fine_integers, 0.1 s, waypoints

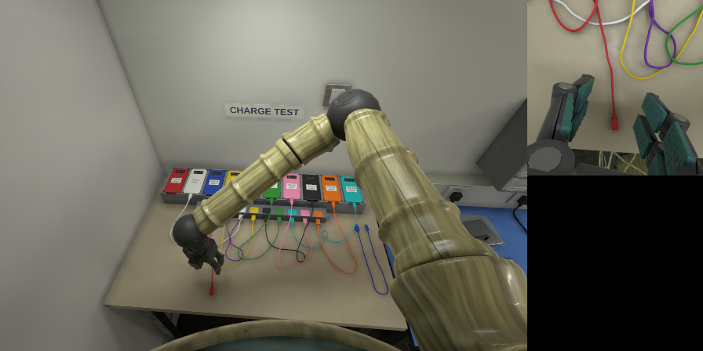R 547 82 888, 11 -6 -99, -43 -90 1, 60. Base. Camera 131 -16 1675, 70 -14 -70, -19 -98 0
54705,8235,88757,30284,-6761,1876,6035,0,0,0

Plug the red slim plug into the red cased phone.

50733,8674,87219,31155,-2012,1910,6037,-29,0,4
